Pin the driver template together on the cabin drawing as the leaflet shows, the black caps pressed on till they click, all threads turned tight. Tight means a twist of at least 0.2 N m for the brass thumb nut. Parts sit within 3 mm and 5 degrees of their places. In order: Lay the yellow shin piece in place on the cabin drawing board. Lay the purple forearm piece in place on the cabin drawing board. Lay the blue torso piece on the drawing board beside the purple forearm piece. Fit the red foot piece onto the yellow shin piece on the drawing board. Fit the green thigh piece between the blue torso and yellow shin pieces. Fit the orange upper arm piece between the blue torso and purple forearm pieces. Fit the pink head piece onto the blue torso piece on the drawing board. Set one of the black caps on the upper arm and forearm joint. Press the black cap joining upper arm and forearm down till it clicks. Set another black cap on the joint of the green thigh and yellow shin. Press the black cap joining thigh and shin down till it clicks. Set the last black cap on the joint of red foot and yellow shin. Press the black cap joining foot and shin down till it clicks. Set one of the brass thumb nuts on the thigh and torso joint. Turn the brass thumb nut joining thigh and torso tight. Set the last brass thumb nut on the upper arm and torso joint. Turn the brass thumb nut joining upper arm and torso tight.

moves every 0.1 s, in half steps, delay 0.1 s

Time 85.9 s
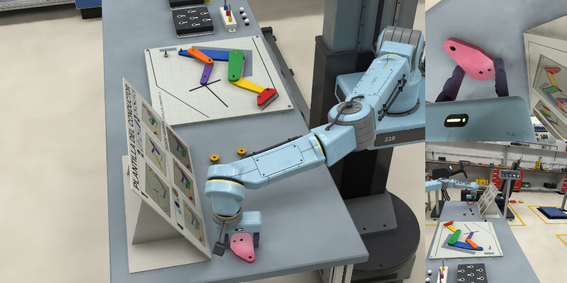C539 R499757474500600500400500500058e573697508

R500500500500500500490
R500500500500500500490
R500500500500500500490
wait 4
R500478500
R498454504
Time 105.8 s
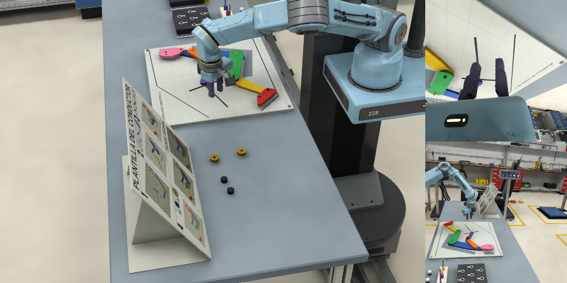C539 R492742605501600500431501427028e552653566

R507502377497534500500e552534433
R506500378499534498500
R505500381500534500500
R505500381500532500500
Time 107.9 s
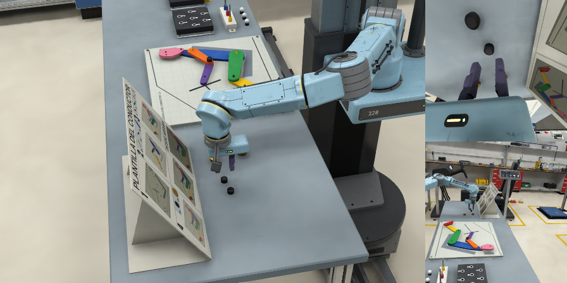C539 R495751532500600500401500484028e575683536

R500528490
R499520496
R500510500
hold
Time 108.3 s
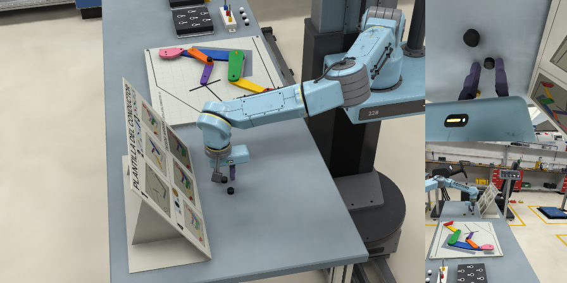C539 R495757530500600500401500484028e575687536

R500500500
R500500500498500501472
hold
R500500500
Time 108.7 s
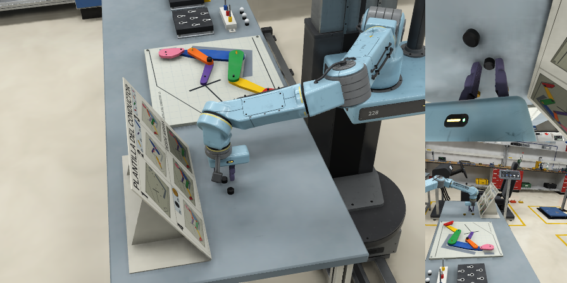C539 R495757530500600499401500484023e575687536

hold
hold
hold
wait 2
R500478500
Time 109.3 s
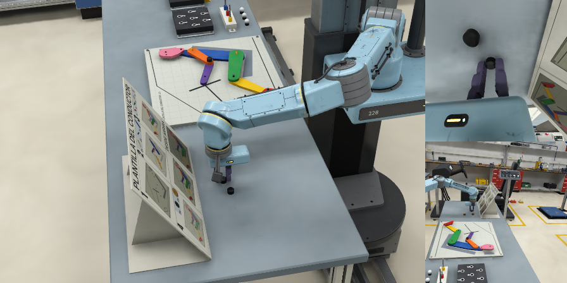C539 R495757530500600499401500484017e575687536

R501454504
R502438526e504460505
R504438552
R508456587
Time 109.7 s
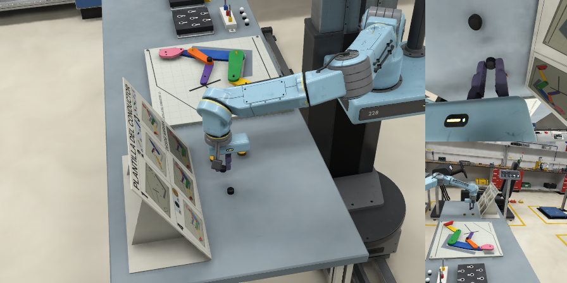C539 R495747534500600499401500484017e576681536

R511478612502500499500
R512492626e489464516
R512498626
R512502629
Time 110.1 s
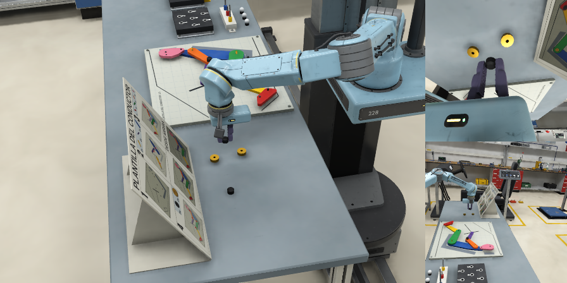C539 R498742554500600499401500484017e576671539

R512502629
R511500627e459476536
R511500632e453478540
R513502630e448478547
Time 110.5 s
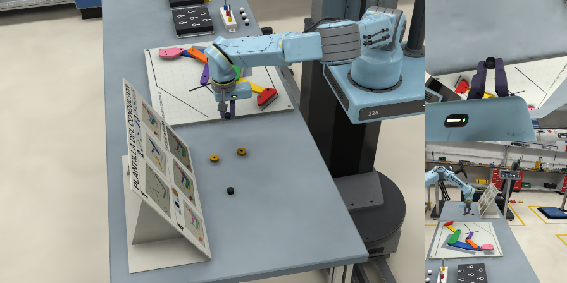C539 R500742582500600499401500484017e569664546

R512500629e445474554
R511500627e442480559
R511500627502502499500e439484566
R512500626e440486570
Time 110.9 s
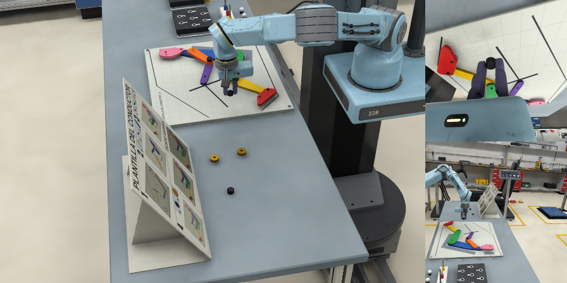C539 R504742614501600499401501484017e557659558

R513500623e443488573
R510504610e449492571
R510508593e455500564
R506512561
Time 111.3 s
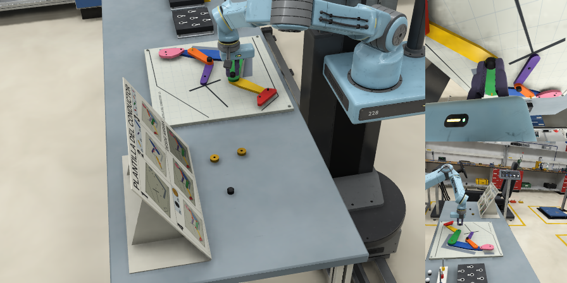C539 R506743639501600499401501485017e544656574

R503516530
R501512512
hold
hold
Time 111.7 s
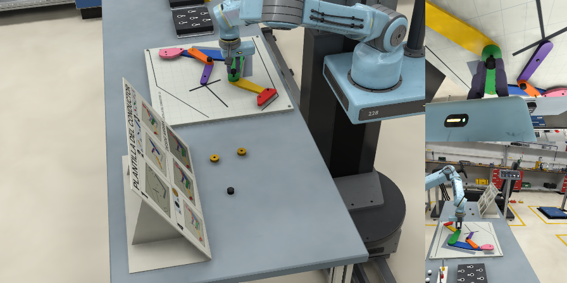C539 R507745646501600500401501485017e539658580

hold
hold
hold
R499500498
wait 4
R500502500
R501506502503500500500
R501508502
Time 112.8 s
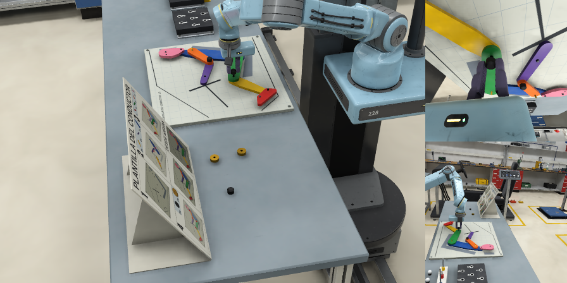C539 R507746645501600500401501485017e539658580

R500508500
R500508500
R500510500
R500510500
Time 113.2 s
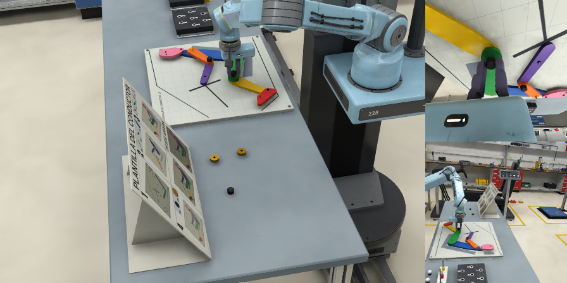C539 R507747646501600501401501485017e539659579

hold
hold
hold
R499500498498500501510
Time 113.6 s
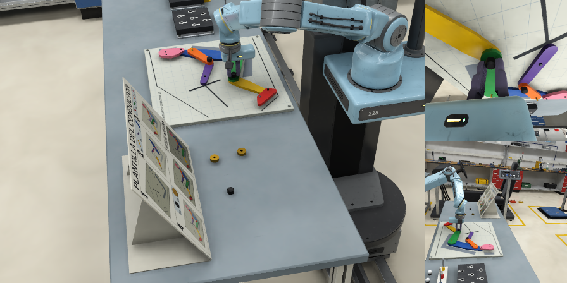C539 R507749646501600501401501485017e538660579

R502500499498500501507
hold
R500500500
R498498501
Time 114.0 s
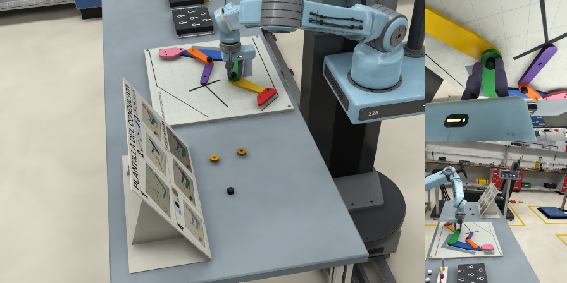C539 R507749645500600500401501485024e538660579

R497494500
R497488500
R499480498
R506482501500500500476
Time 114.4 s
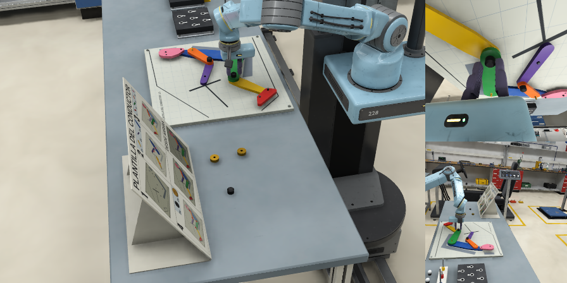C539 R507747646501600500401501485024e539659579

R516490501
R516500501
R508504501
R501510502
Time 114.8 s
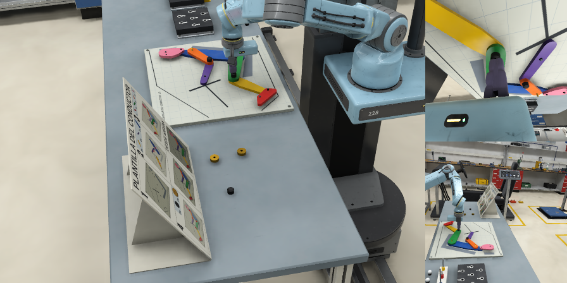C539 R509745646500600500401500485000e540656579

R501514502
R500516500
R500518500
R500522500
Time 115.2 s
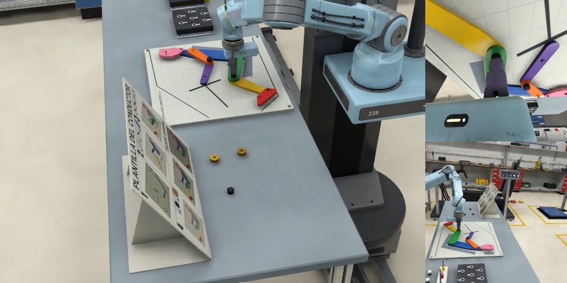C539 R509746646500600500401500485000e540657579

R500526500
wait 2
R502504499500500497522
R500486493
R498474467e524490469
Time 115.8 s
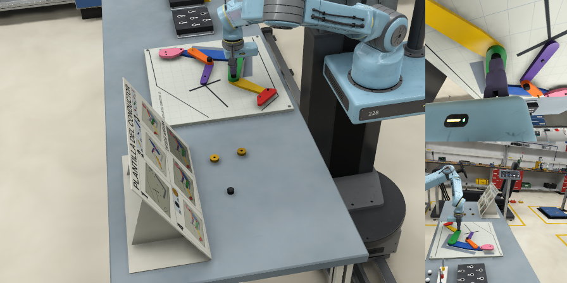C539 R509746646501600500401501485002e540657580

R495470434
R491482399
R490492380
R490498370e566514418
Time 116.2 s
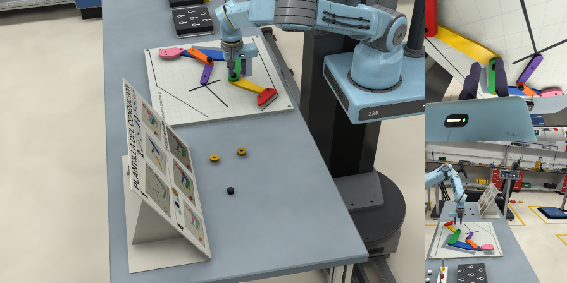C539 R508741633501600500401501485028e548655570

R490500370e565520423
R490502370e562522433
R490502370e561522441
R490500370e557524450
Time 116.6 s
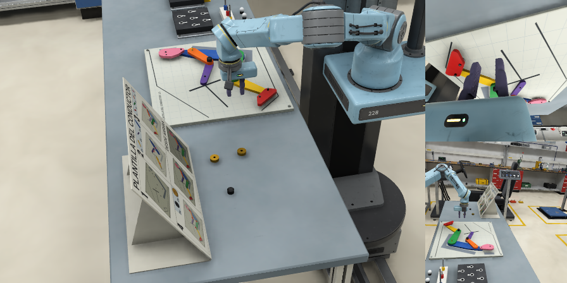C539 R506741604501600501401501485028e562659553

R490498367498498501500e554524455
R491500369e547528460
R489500373e540528467
R489500368497500500500e534530472
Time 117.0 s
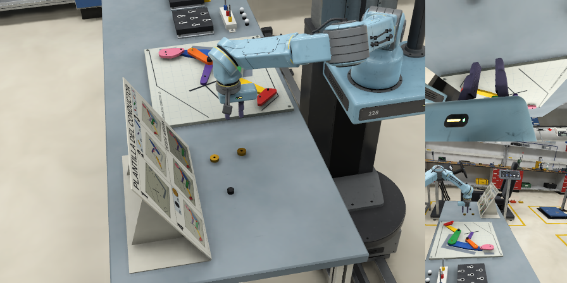C539 R503741576500600501401501485028e574664543

R490500367e526532475
R491502372e517534480
R489504376e509536486
R490512390e500538490
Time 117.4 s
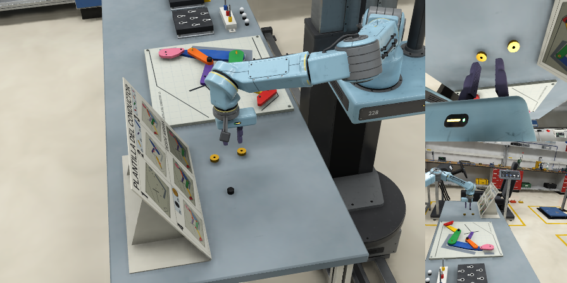C539 R501741547501600500401501485028e580672537

R491520409e494540492
R494528445
R496530478
R498518497
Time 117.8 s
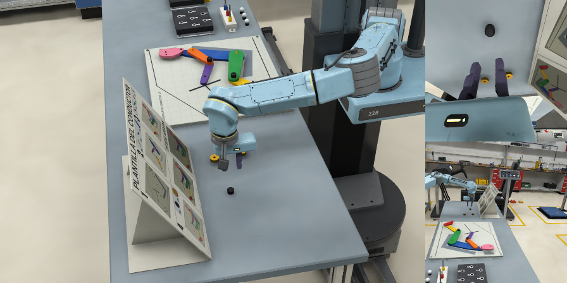C539 R500744528501600500401501485028e580680535

hold
R498500501
hold
R499502498
R500506487
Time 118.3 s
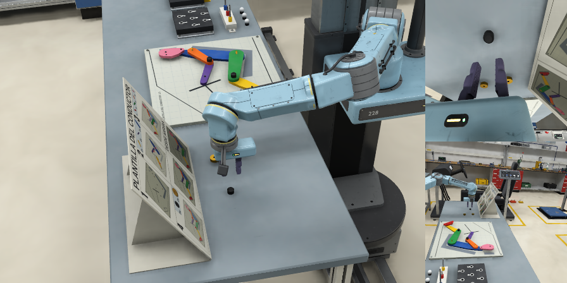C539 R499748527500600500401500485028e579682535

R501514474
R500522470
R500528473
R500530480
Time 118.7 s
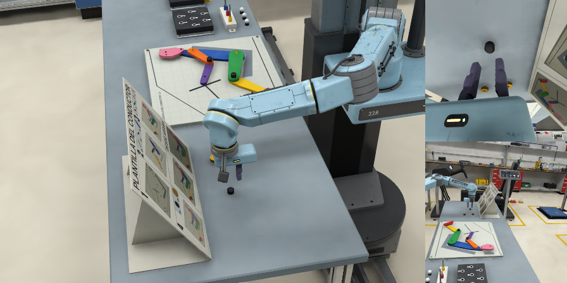C539 R499751522500600500401500484028e579685535

R502530489
R500520497
R499510498
hold
